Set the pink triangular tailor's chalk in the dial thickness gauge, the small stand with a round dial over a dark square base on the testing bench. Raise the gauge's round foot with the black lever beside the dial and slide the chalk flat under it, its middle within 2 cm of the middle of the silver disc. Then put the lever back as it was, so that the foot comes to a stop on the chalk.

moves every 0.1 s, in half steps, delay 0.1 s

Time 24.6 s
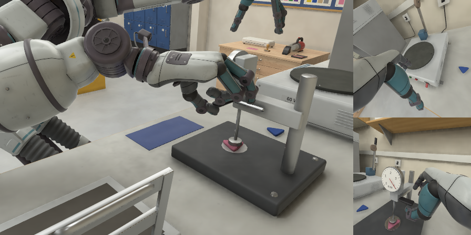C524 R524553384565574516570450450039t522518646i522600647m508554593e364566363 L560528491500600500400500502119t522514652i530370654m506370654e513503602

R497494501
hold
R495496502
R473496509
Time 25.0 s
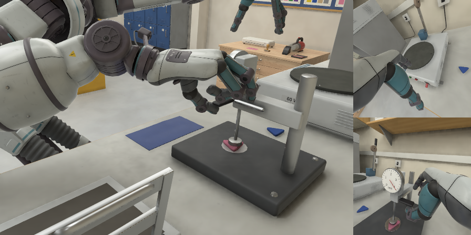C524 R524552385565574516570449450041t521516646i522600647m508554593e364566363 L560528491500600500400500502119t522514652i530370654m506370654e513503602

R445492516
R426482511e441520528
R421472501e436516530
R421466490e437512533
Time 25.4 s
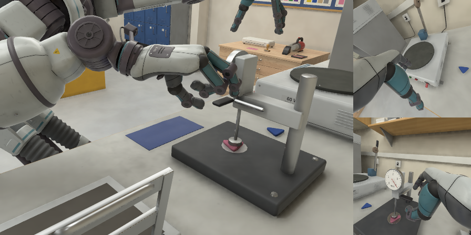C524 R514550387565574516570449450040t522517646i522600647m508554593e356570367 L560528491500600500400500502119t522514652i530370654m506370654e513503602

R421460484e439510533
R420458480e441508534
R426460482
R453474489
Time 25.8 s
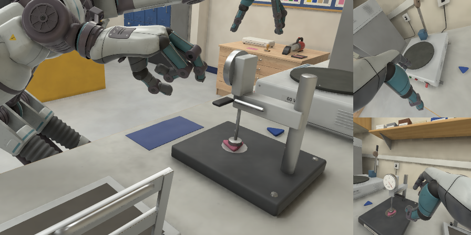C524 R497542384565574516570449449040t522517646i522600647m508554593e344573374 L560528491500600500400500502119t522514652i530370654m506370654e513503602

R482492496
hold
hold
hold
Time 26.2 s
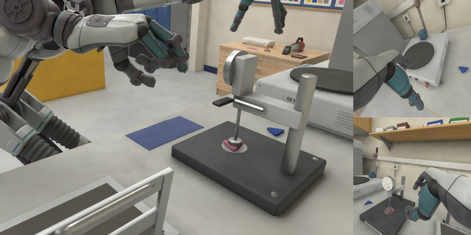C524 R491539383565574516570450449040t522517646i522600647m508554593e339573377 L560528491500600500400500502119t522514652i530370654m506370654e513503602

hold
hold
hold
hold
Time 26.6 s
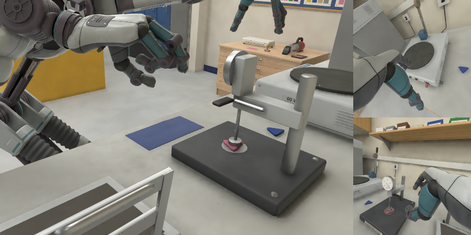C524 R491539383565574517570450450040t522517646i522600647m508554593e340573377 L560528491500600500400500502119t522514652i530370654m506370654e513503602

hold
hold
hold
hold
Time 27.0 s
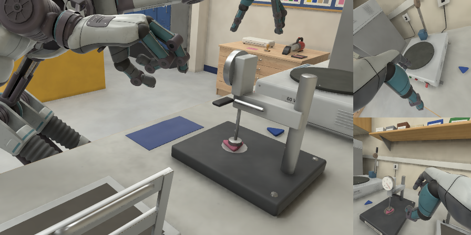C524 R491539383565574517570450450040t522517646i522600647m508554593e340573377 L560528491500600500400500502119t522514652i530370654m506370654e513503602

hold
hold
hold
hold
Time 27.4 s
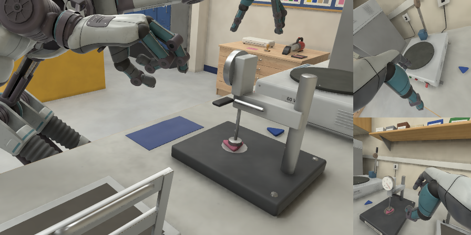C524 R491539383565574517570450450040t522517646i522600647m508554593e340573377 L560528491500600500400500502119t522514652i530370654m506370654e513503602

done
